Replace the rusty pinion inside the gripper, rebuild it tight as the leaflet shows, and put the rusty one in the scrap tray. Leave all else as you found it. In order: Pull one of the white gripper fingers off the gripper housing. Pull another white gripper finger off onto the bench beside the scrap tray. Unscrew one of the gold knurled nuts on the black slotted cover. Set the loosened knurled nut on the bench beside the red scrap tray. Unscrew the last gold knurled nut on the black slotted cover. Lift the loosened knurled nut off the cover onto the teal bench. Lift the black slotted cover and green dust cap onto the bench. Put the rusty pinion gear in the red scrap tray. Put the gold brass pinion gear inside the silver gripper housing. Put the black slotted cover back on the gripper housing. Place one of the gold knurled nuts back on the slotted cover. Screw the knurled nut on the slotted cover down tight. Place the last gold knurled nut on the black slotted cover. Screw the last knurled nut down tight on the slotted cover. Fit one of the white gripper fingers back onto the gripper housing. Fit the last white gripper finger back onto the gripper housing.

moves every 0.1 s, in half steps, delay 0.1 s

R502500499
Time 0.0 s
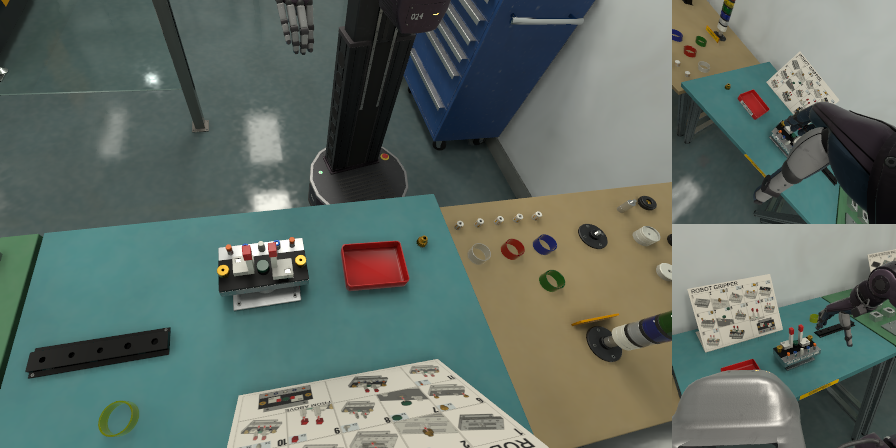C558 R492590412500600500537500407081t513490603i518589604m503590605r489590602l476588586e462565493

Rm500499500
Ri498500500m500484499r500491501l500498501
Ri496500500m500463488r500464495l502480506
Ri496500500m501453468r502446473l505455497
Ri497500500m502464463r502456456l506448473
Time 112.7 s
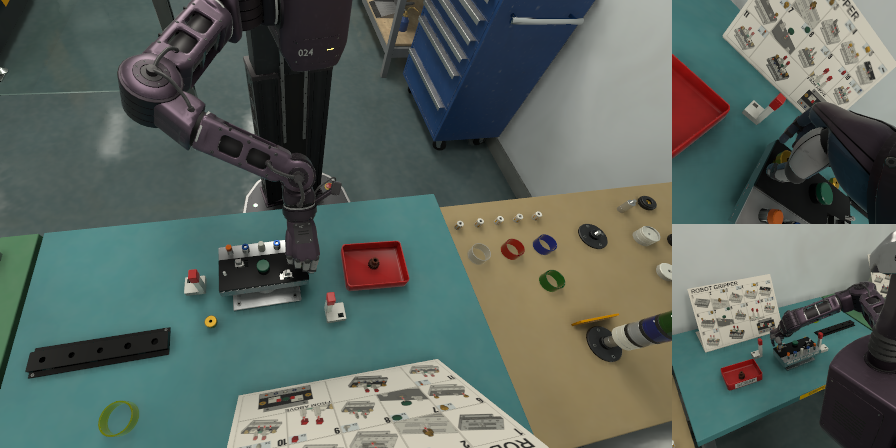C558 R503662328500600500519500402016t513519604i513559605m505536562r492534555l482533550e435594366

R442500479
R472502455t499499500
R525498462t499499500
R566498488
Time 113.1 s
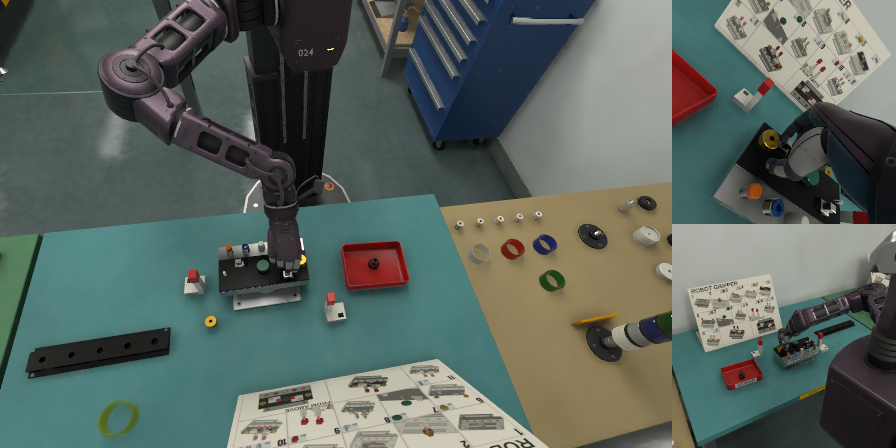C558 R494662323500600500519500402015t514520605i513559605m505536562r492534555l482533550e432594367

R560498526
R531496553t509506500
R481498542t507508500
R437500515t502502500
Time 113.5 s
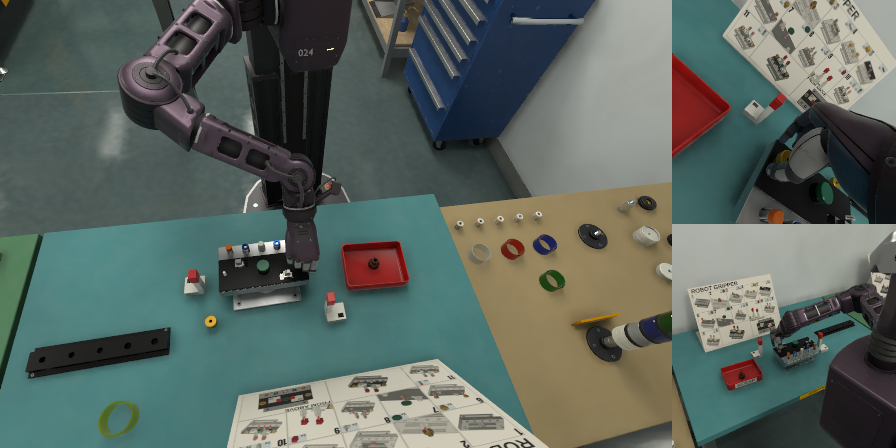C558 R503662328500600500519500402016t512519605i513559605m505536562r492534555l482533550e434595366

R441500488t499500500
R465502476t499499500
R496498480i500495500
Ri500499500
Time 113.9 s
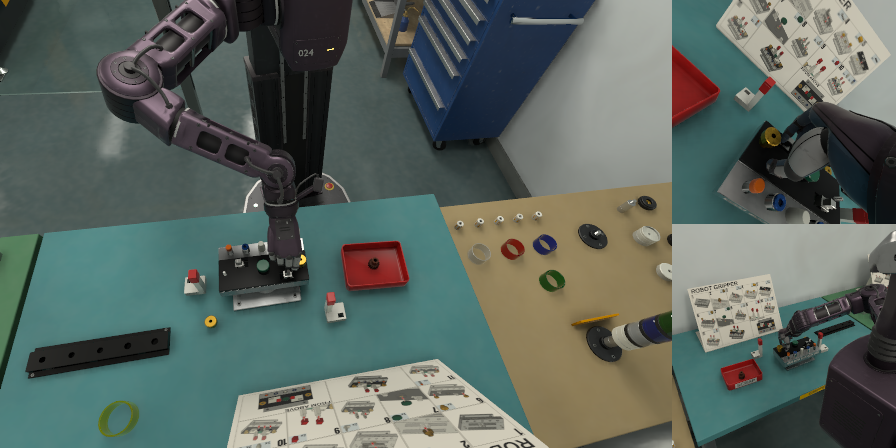C558 R494662326500600500519500402015t513520605i513559605m505536562r492534555l482533550e429595368

hold
hold
hold
hold
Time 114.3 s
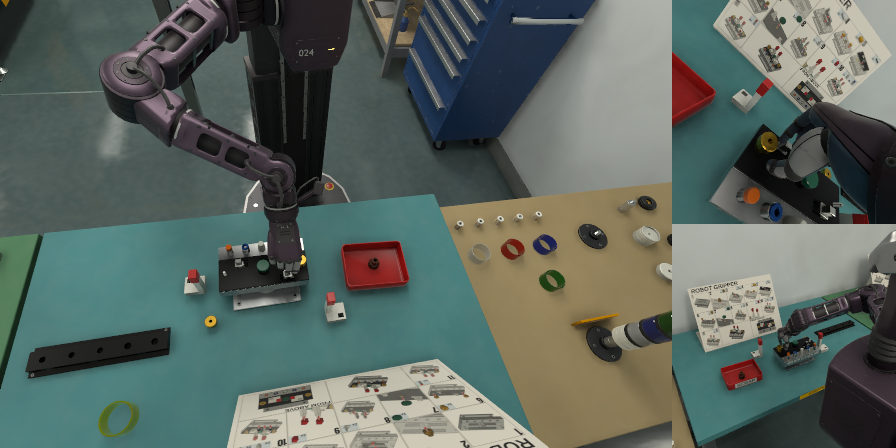C558 R494662325500600500519500402015t513520605i513558605m505536562r492534555l482533550e429595368

R504498488
R513496477
R540496488
R563496511
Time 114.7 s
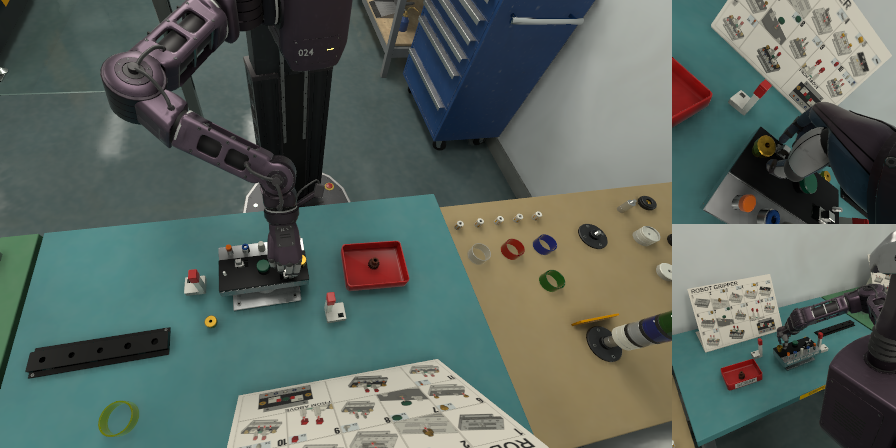C558 R496662322500600500519500402016t512519605i513558605m505536562r492534555l482533550e432595367

R551496538
R520496554t511507500
R468500536t505506500e458492514
R436500505t501502500
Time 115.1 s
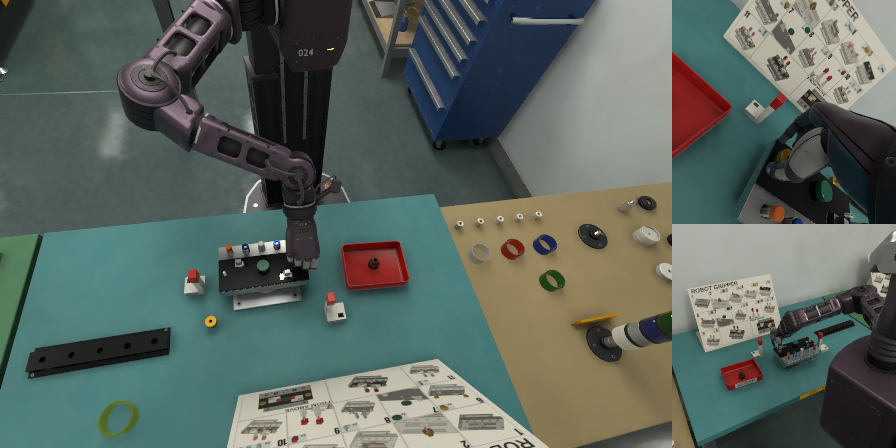C558 R502662329500600500519500402016t513519605i513558605m505536562r492534555l482533550e433595367

R449500467t499500500
R482500453i499492499
R538498468
R568498500i500499500
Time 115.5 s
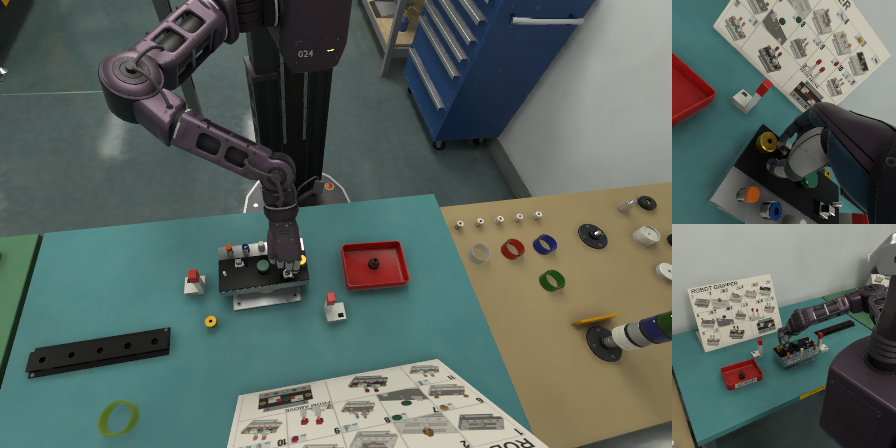C558 R495662323500600500519500402015t513520605i513559605m505536562r492534555l482533550e432595367

R552498535
R518498553t511507500e496496501
R466500537
R436498505t501502500
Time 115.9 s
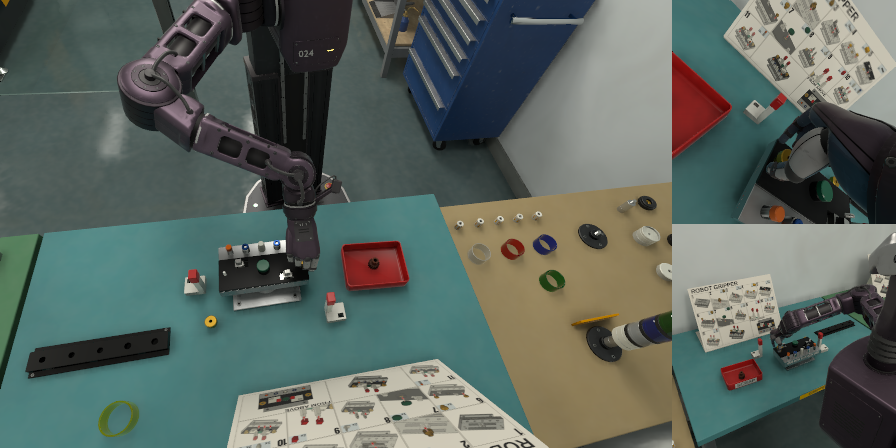C558 R502662329500600500519500402016t513519604i513558605m505536562r492534555l482533550e433595366

R449500469t499500500
R484502453i499492499
R538500468
R568500500
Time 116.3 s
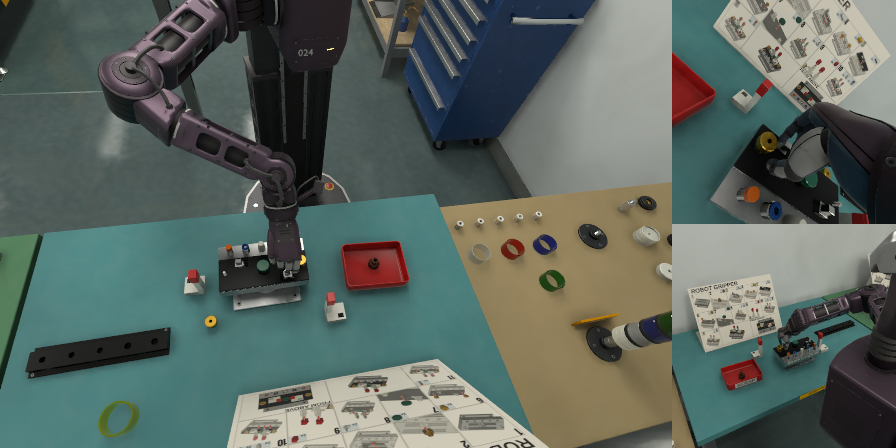C558 R495662323500600500519500402015t513520604i513559605m505536562r492534555l482533550e432595367

R552498535i499500500e534500489
R518496553t511507501e498498501
R466498537e456492515
R436498505t501502500
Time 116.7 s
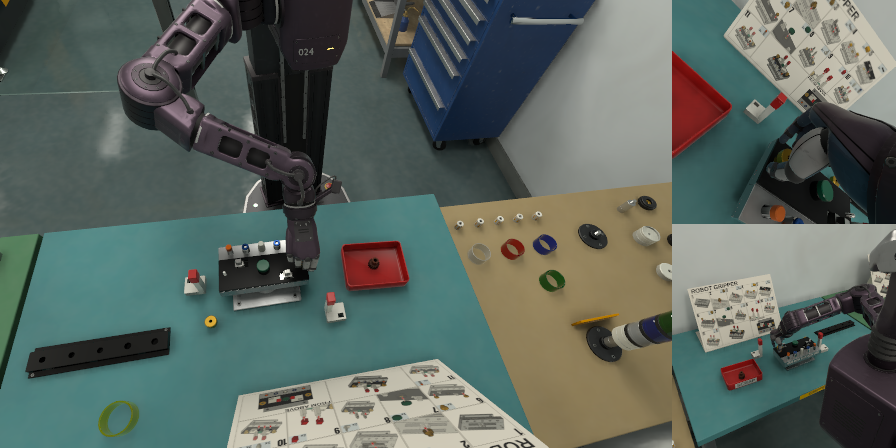C558 R502662329500600500519500402016t513519605i512559605m505536562r492534555l482533550e433595366

R447500467t499500500i500499500
R482500451i500491499
R538498468i500497500
R570498500
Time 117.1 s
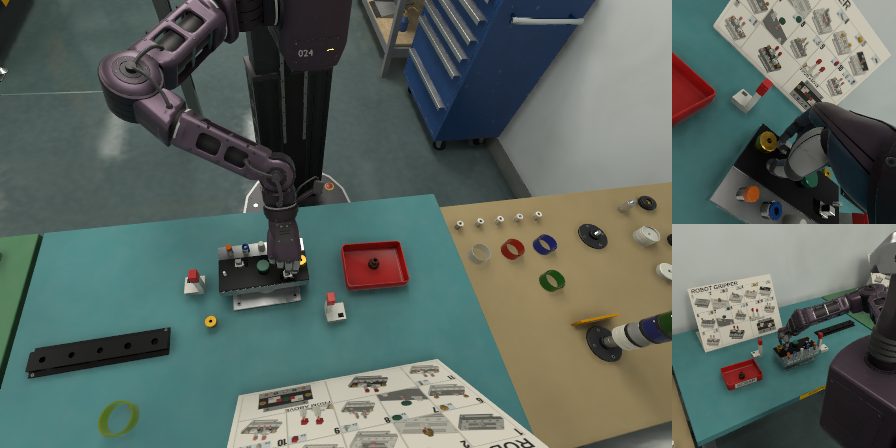C558 R495662322500600500519500402015t513520605i513559606m505536562r492534555l482533550e432595367

R553498537
R519498555t511507500e496498501
R466500537e460492513
R435498503t501502500
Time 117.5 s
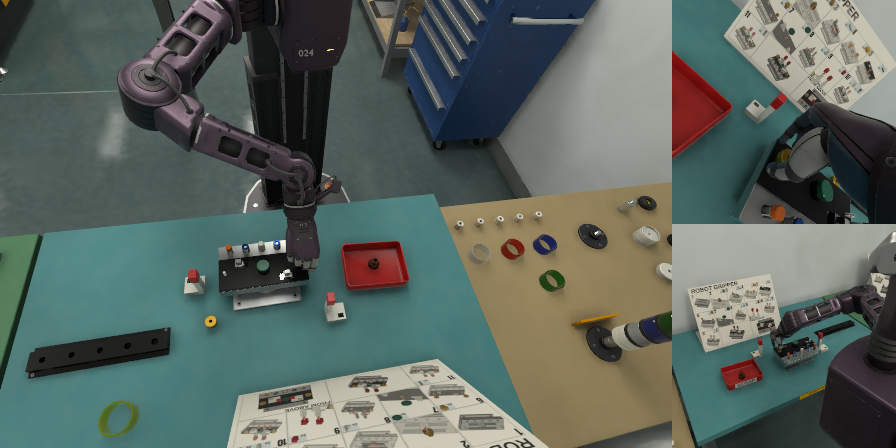C558 R502662329500600500519500402016t512519605i513559606m505536562r492534555l482533550e433595366

R447500467
R482500453t499499500i499492498
R538498468i500497499
R570500500
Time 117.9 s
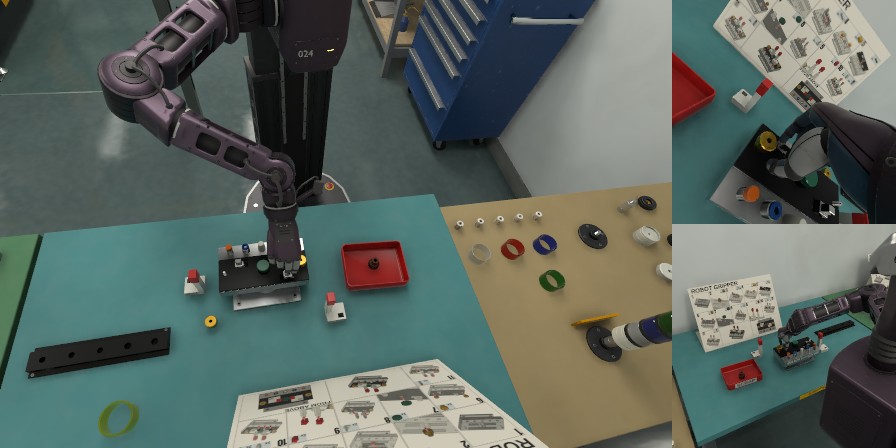C558 R495662323500600500519500402015t513520605i513558605m505536562r492534555l482533550e432595367

R552498535i500501500
R518498553t511507500e496498501
R466500537e458492514
R436500505t501502500e444490521
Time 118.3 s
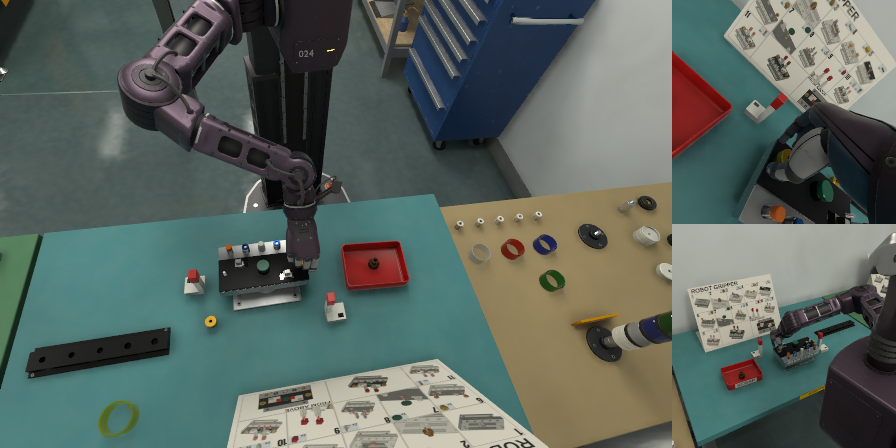C558 R502662329500600500519500402016t513519604i513559605m505537562r492534555l482533550e433595366

R447500467e467496513
R484500453i499491499
R538498468i500497500
R570498500
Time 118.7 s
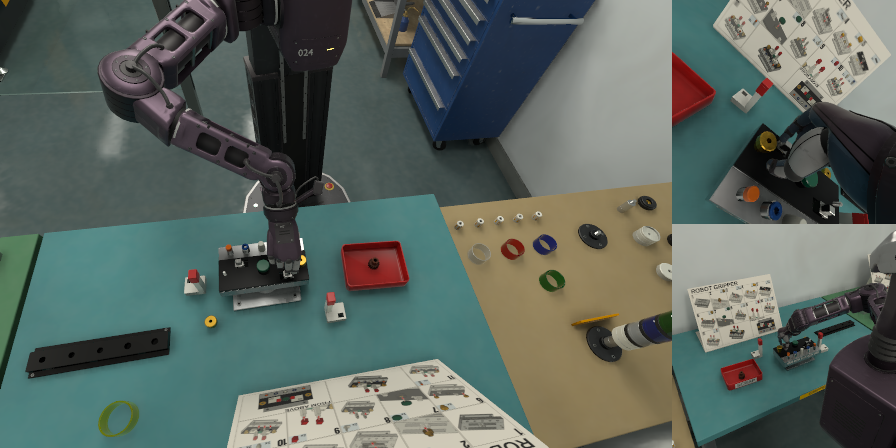C558 R495662323500600500519500402015t513520604i513559605m505536562r492534555l482533550e432595367

R552498535
R518498553t511507500
R466500537e456494515
R436498505t501501500e444490521
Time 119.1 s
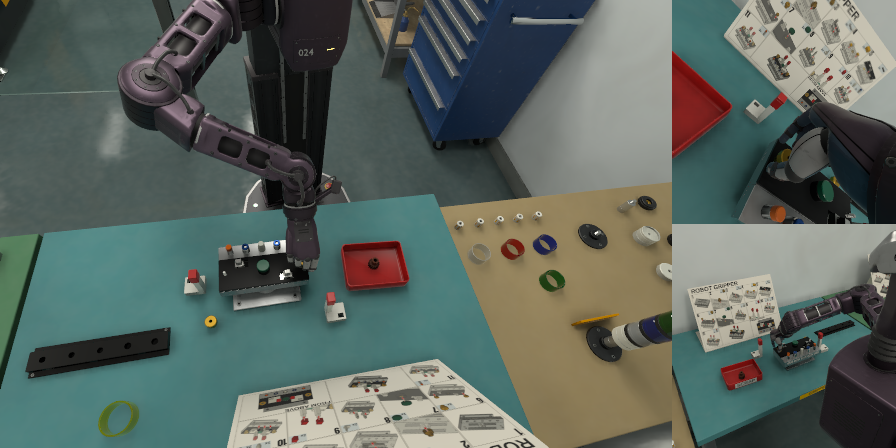C558 R502662329500600500519500402016t513519604i513559605m505536562r492534555l482533550e433595366

R449500469
R484500453i499491499
R538498468i500497499
R568498500i500499500
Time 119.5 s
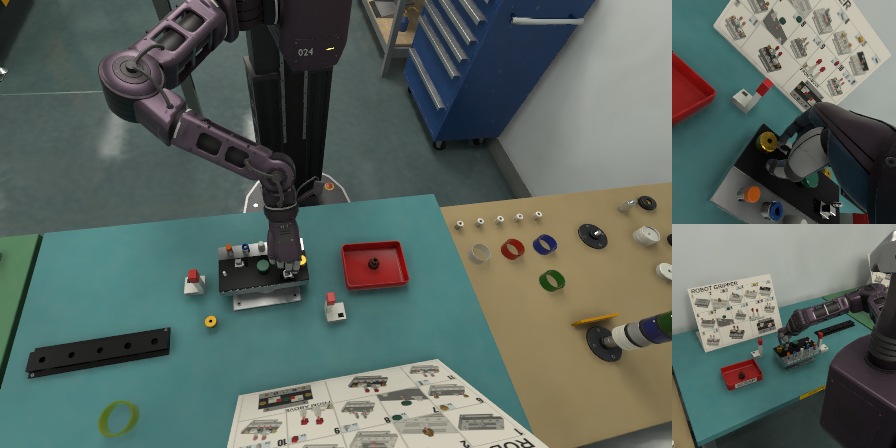C558 R495662323500600500519500402015t513520604i513559605m505537562r492534555l482533550e432595367

R553500537i500501500
R519498555t512506500e500498500
R468498536t507506500
R437498507t501502500
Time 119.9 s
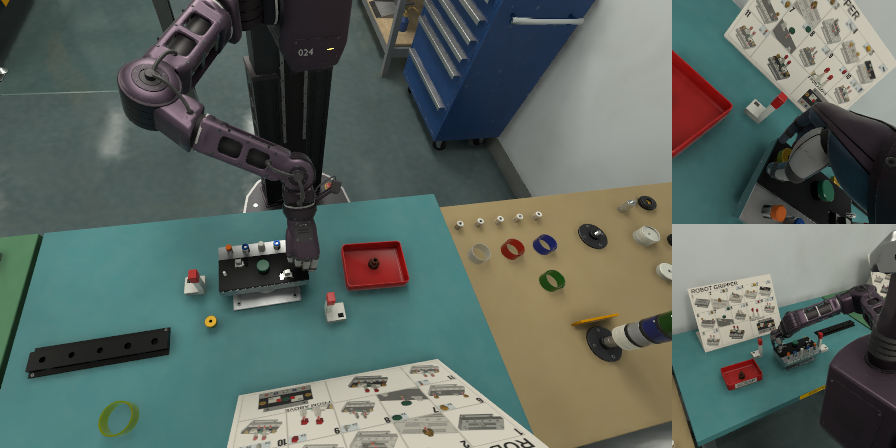C558 R502662329500600500519500402016t513519604i513559605m505537562r492534555l482533550e433595366

R446500482t499500500i499498500
R475502477500498500500i499491499
R511498484500484500500
R528500495500472500500i500499500
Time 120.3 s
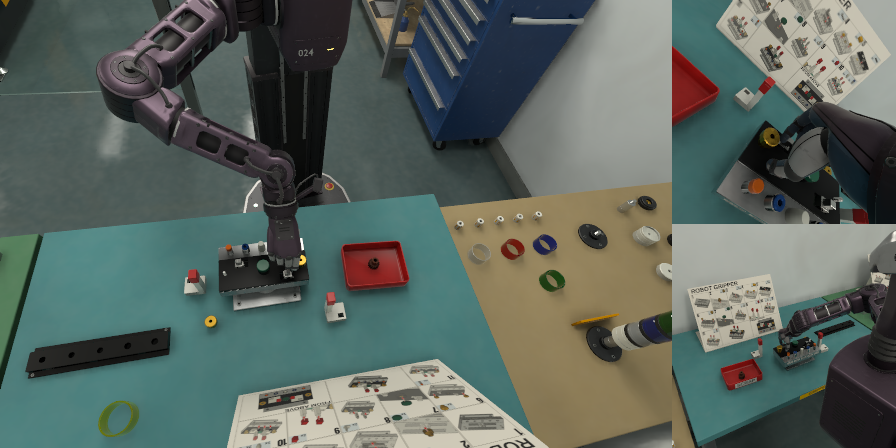C558 R494662326500600500520500402015t513520604i513559605m505537562r492534555l482533550e429595368

R527500504498466501500
R516500505498470501500
R508498504500482500500
hold
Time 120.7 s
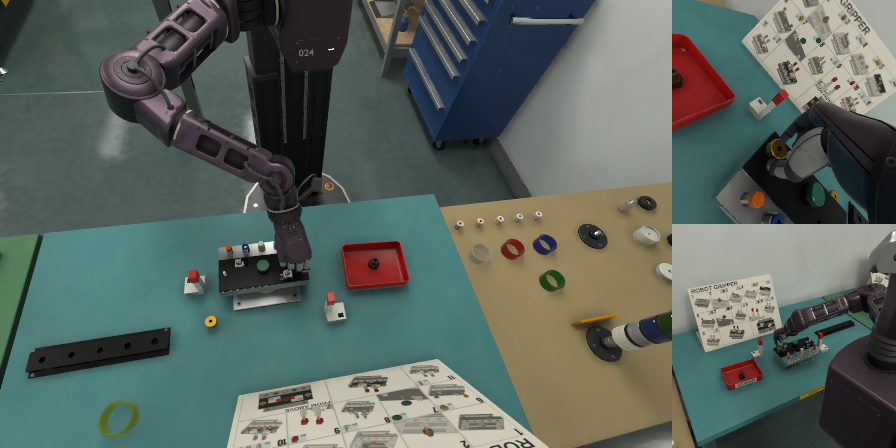C558 R498663326500600500540500408015t513520604i513559605m505537562r492534555l482533550e429594368

R503498503500498500500
hold
hold
Rt500504500i500495500
hold
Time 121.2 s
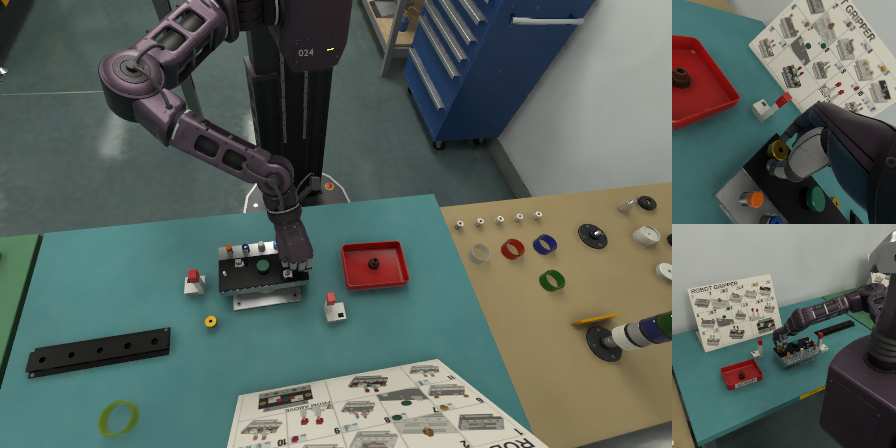C558 R499662326500600500542500409015t513520604i513559605m505537562r492534555l482533550e429594368

Rt500504500i500494500
Rt500504499i500495498
Rt501514496i502485495m500500498r500500498l501500499
R501500502t502523491i504477490m500500497l501500498
R501500502500508500500t503526490i505475489r500500497
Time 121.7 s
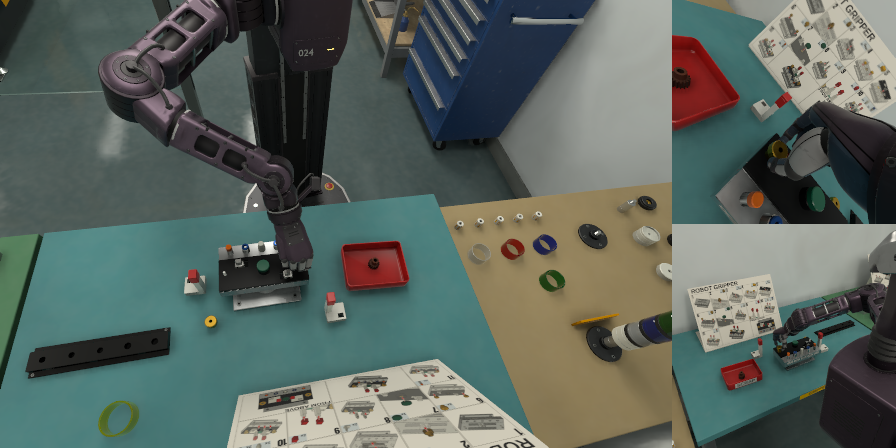C558 R499663326500600500542500409010t513523604i513554605m506537560r492534554l482533549e429594368

R501498502500520500500i505475489m500500497l501500498e508500497
R503498501500530500500r500500498l501500498
R501498502500534500500m500500497r500500498
R501498502498536501500r500500498l500500498
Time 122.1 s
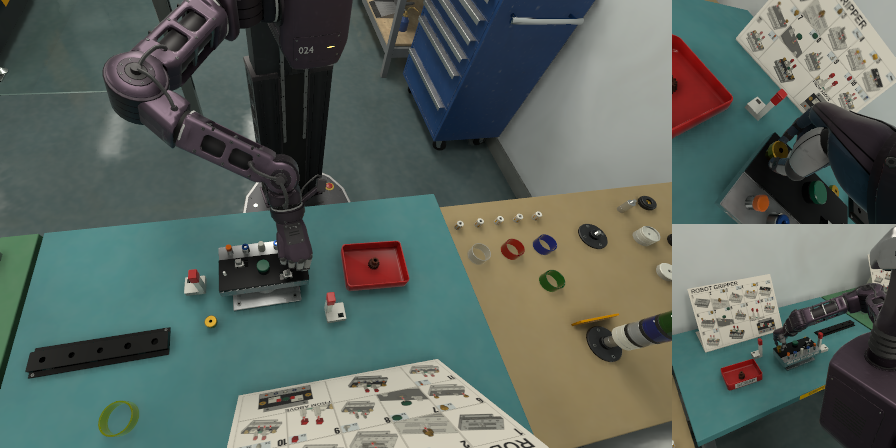C558 R499663326500600500525500403009t510523604i513554605m506537557r492534552l483533546e431595367

R501498502498536501500e520498491
R501498502500496500500t507526490m500500498r500500498l500500498
hold
hold
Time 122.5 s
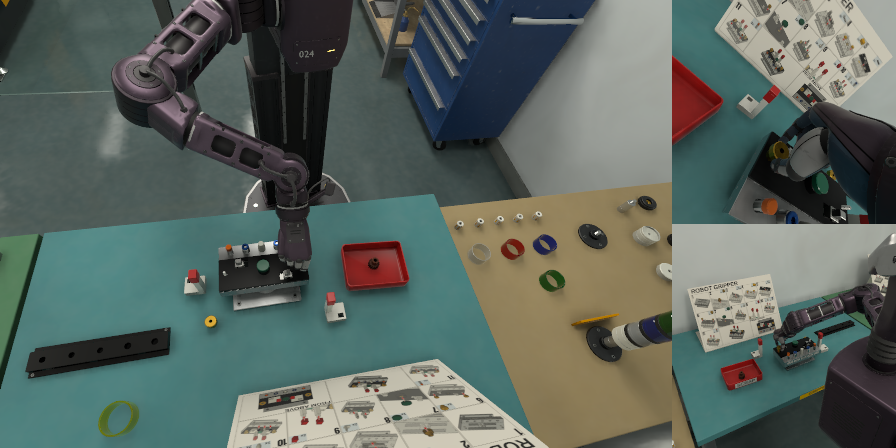C558 R499663326500600500521500402009t510523604i513554605m506537555r492533549l482533544e432595367

Rt508526490i505476490m500501498r500501498l500501499
hold
Rt506522493i503481493r500501499
Rt502508498i501492498m500500501r500500501
Rt500499500i500501500l500499501
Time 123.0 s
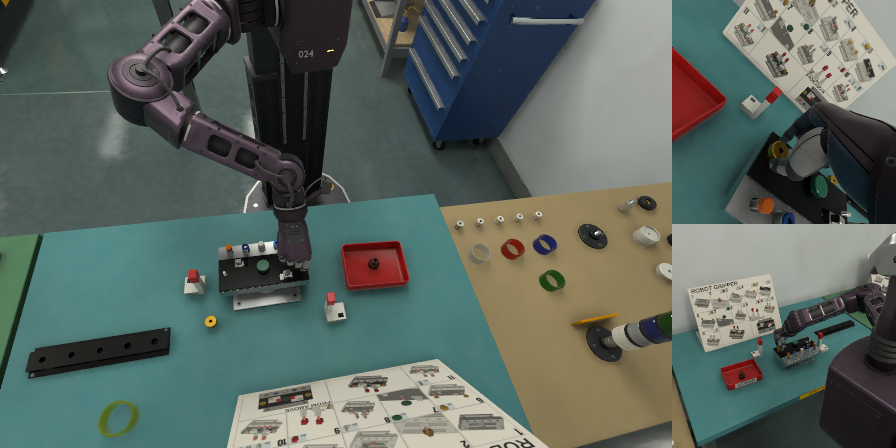C558 R499662326500600500521500402010t510523604i513554605m506538553r492534548l482534543e432595367

Rt500497500i500503500r500499501
Rt500495500i500504500m500499501
Rt502487500i500514500m500499504r500500502l500500501
Rt502489500i500512500m500500505r500500502l501499502
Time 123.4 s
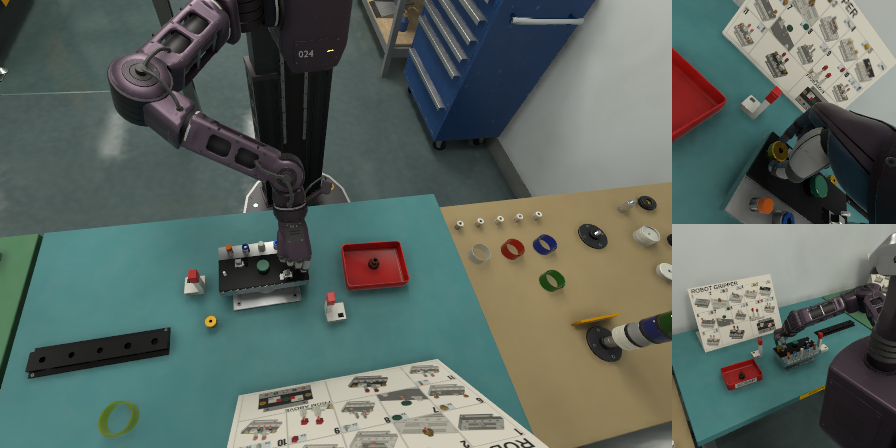C558 R499662326500600500521500402019t510517604i512560605m506537555r492533549l482533544e432595367

Rt502493500i500508500m500500505r500501504l500500504
Rm500500504r500500503
Rm499500503r500500503l500500502
Rl500500501
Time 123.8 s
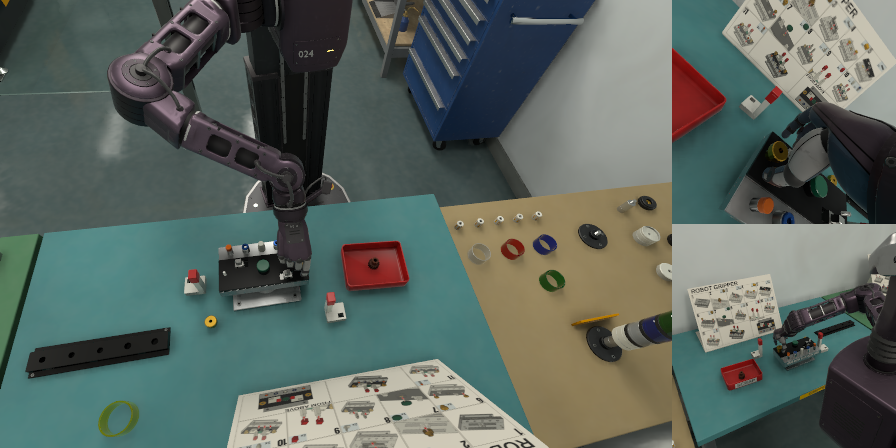C558 R499662326500600500521500402030t512510604i512568605m505537561r492534554l482532548e432595367

R501498502m500500501r500500502l500500501
R501496502m500500501l500500501
R501484502l501500501
R499470503
R491466497500498500500
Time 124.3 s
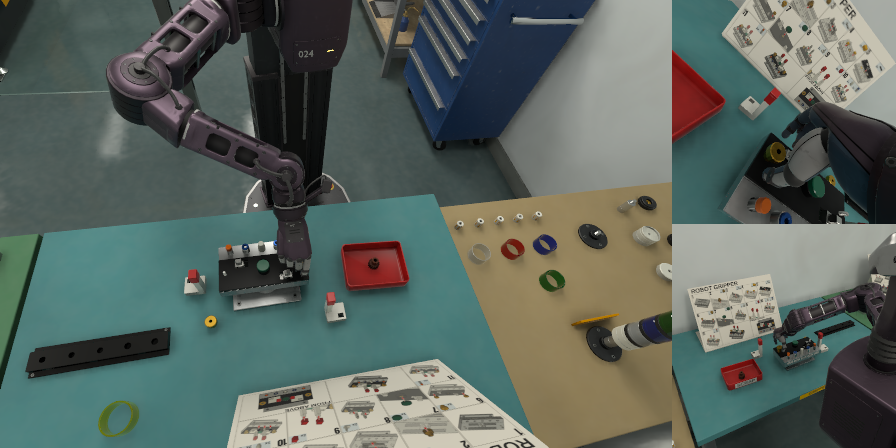C558 R499660326500600500521500402030t512510604i512568605m505537562r492534555l482533549e432593367

R478472486
R452488472500496500500
R428502455500494500500
R409510444500492500500e449500524
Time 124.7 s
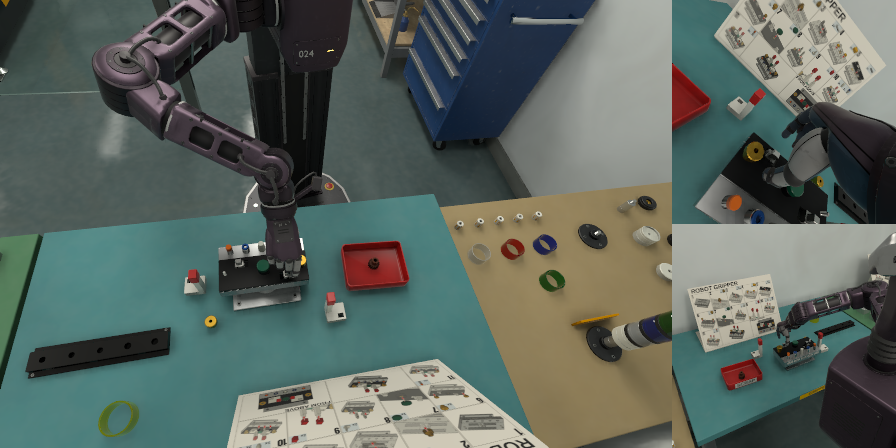C558 R490657320500600500524500403030t512510604i512568605m505537562r492534555l483533550e425592370

R404514440498490501500e455498522
R401514436498490501500
R399516437500490500500
R404518440500492500500
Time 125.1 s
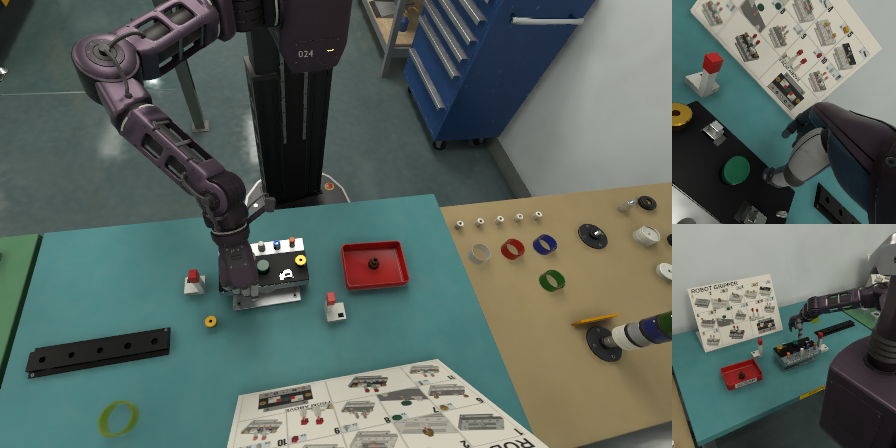C558 R470660307500600501530501405030t512510604i512568605m505537562r492534555l483533550e418592374

R411520443498492501500
R428536455498492501500
R449554469
R473558484
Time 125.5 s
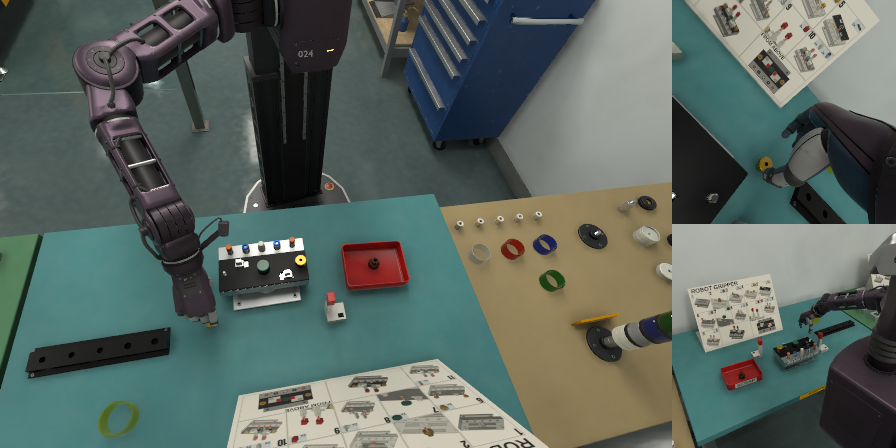C558 R455668298501600501535500406030t512510604i512568605m505537562r492534555l483533550e418597374

R492546494
R498526501e511510494
R501510504
hold
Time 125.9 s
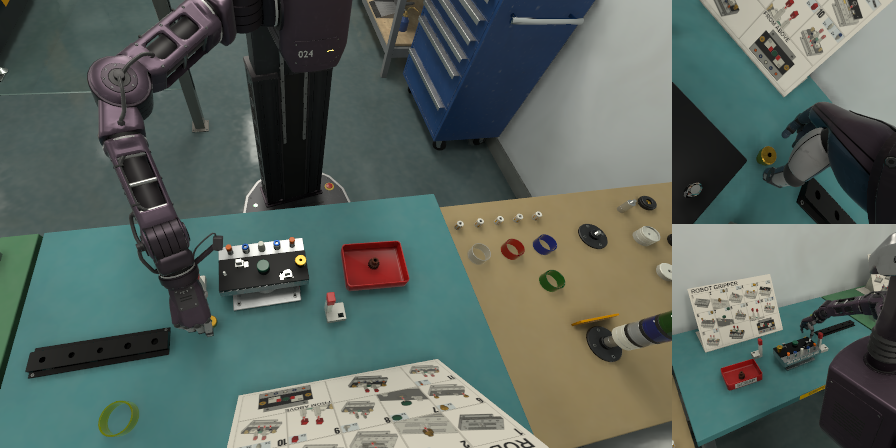C558 R453674297500600500535500406030t512510604i512568605m505537562r492534555l483533550e421600373

hold
hold
hold
R503508501t500505500i500495500
R503518501
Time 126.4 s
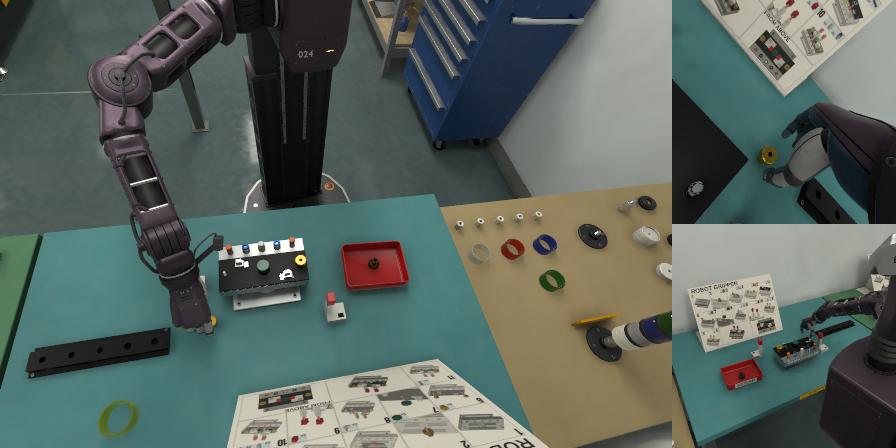C558 R453675297500600500535500406029t512510604i512567605m505537562r492534555l483533550e421600373

R503526503t500505500i500495500
R501528504t500504500i500495500
R501520504t500504500i500495500
R501510504t500504500i500495500
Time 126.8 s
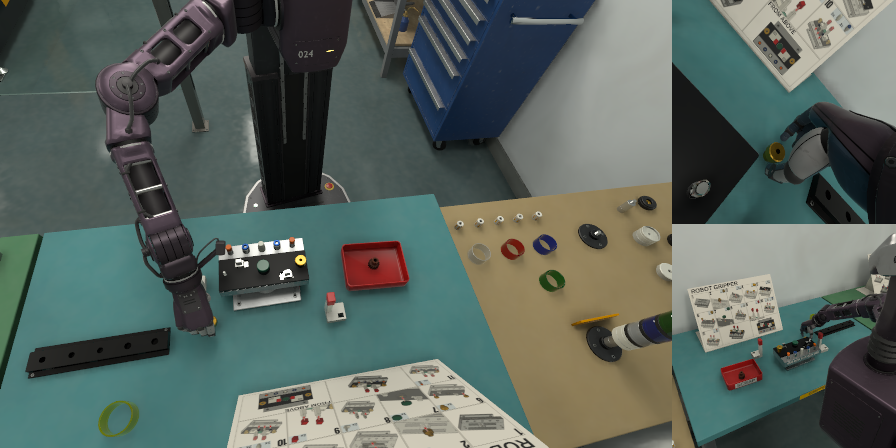C558 R454680297500600500535500406020t512516604i513561605m505537562r492534555l483533550e423603372

R501502502t500504500i500495500
Rt500504500i500495500
Rt500504500i500495500
Rt500504500i500495500
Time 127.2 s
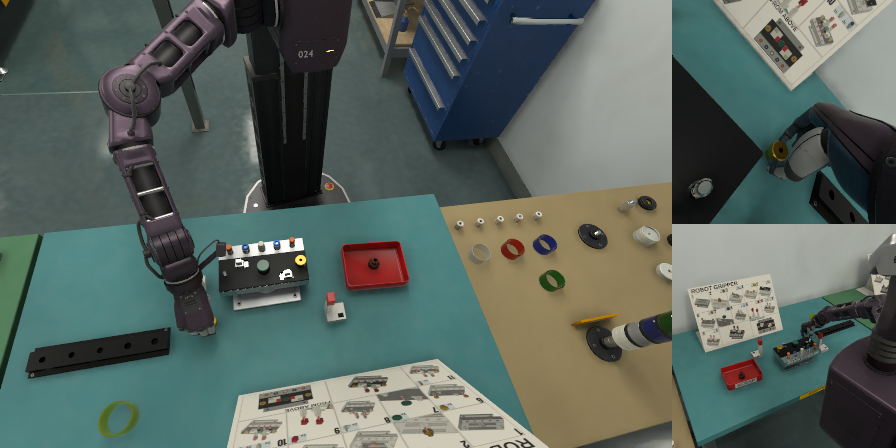C558 R453681297500600500535500406013t512520604i513556606m505537562r492534555l483533550e423604372

Rt500504500i500499500
Rt501505499i501494498
Rt501510497i502489496m500500497r500500498l500501499
Rt501514496i502484495l500500498
Rt501515496r500500497
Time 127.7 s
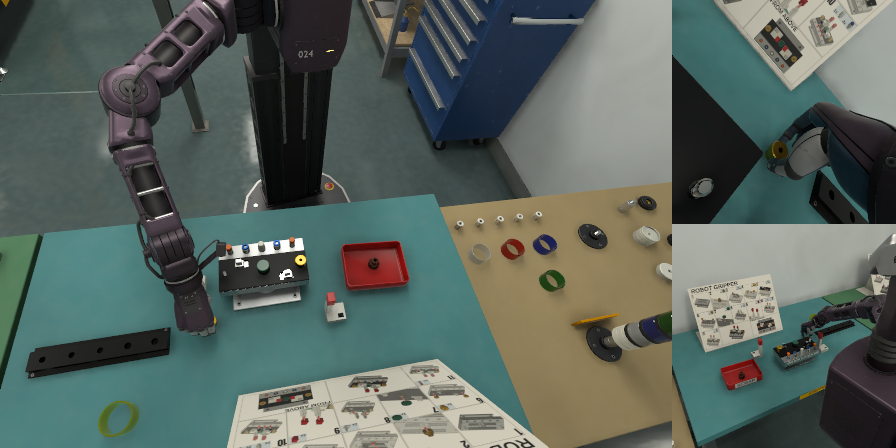C558 R453681297500600500535500406011t513522604i513554605m505537561r492534554l482533549e423604372

R501496504m500500497l500500498
R501482504r500500498l501500498
R501464504m500500497r500500498
R503434509m500500497r500500498l500500498
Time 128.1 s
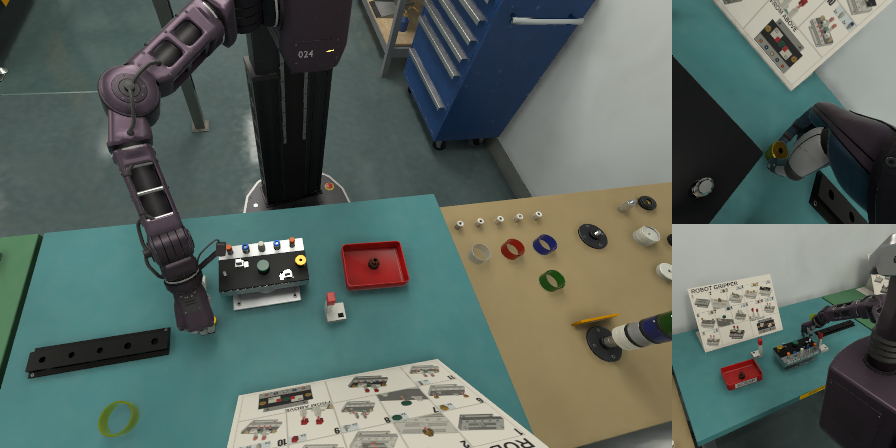C558 R453679297500600500535500406011t513522604i513553605m505537558r492534552l483533546e422602373

R507412521
R512406542500496500500m500500498r499500498l500500498
R517416564500492500500m500500498r499500498l500501498e444454536
R522440579500490500500
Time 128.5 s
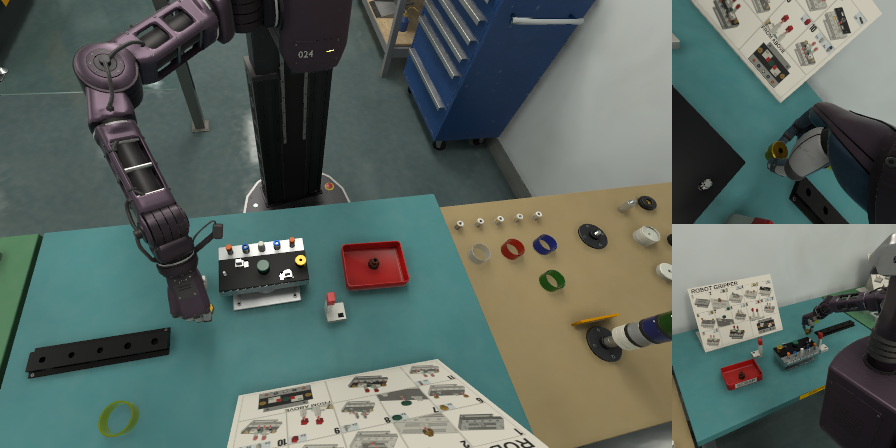C558 R455663302500600500536500407011t513522604i513553605m505537555r492533550l482533544e412593378

R525466587500492500500
R520490573502494499500m500501499r500501499l500501499
R515502550502496499500
R508506525
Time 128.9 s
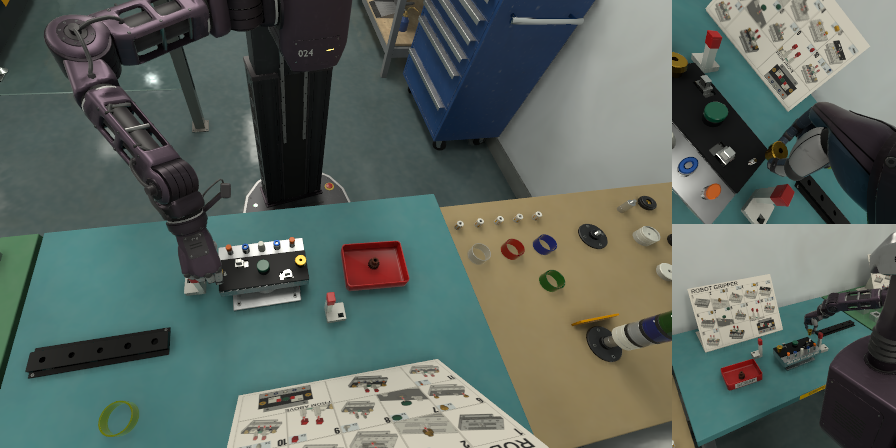C558 R459657316500600499541499409011t513522604i513553605m505538553r491534548l482534543e405591384

hold
R503500503r500501499
hold
hold
hold
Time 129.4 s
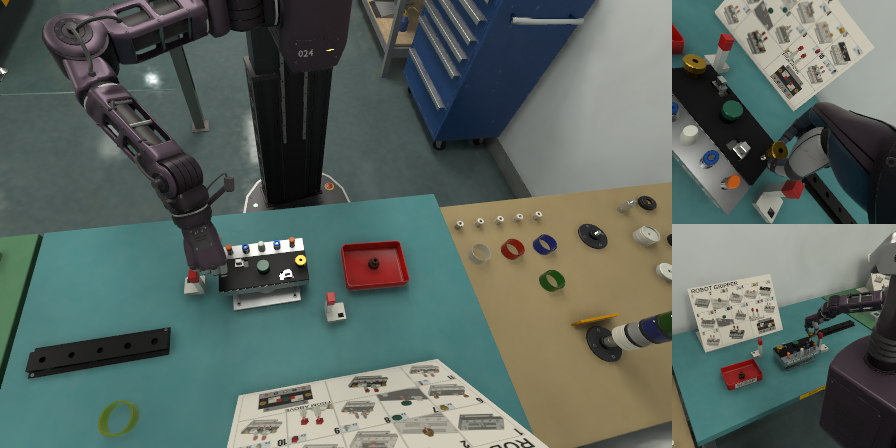C558 R459658318500600500541500409011t513522604i513553605m505538553r492535547l482535543e405592385

R502502499
R501504497
R502508499
R503510501
R503510501
